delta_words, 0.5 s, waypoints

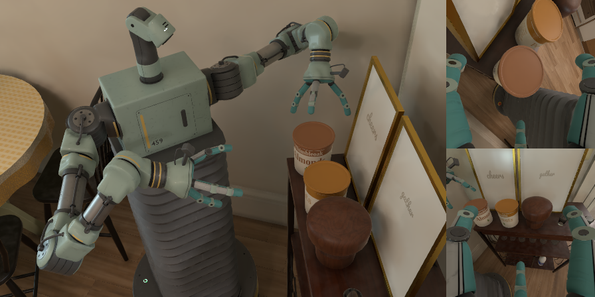R -61 812 777, 92 36 15, -6 50 -86, 142, tips 0 -82 147, 71 41 147, -71 41 147. L 204 894 1114, -11 79 -61, -31 -61 -73, 142, tips 0 95 138, 82 -47 139, -82 -47 139. Camera 2049, -6 67 74, 100 8 0

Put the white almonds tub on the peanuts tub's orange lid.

R right 116 down 93 near 37 tipaway 36 cw 10 tipleft 1 L left 1 down 38 near 7 tipaway 2 tipleft 6t500500500i500500500m500500500
